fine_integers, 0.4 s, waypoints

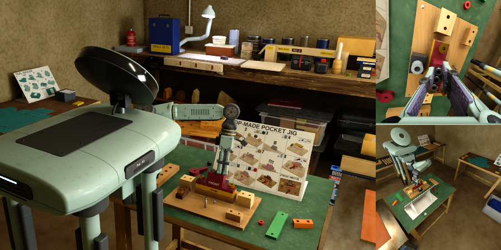R 598 -159 981, -28 -2 -96, -92 -27 27, 16. Base. Camera -629 -658 1691, 82 45 -36, 49 -87 2
59797,-15919,98106,23457,-17725,-3146,1620,0,0,0

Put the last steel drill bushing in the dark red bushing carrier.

59795,-15928,97906,23459,-17723,-3154,3141,2,-8,-3
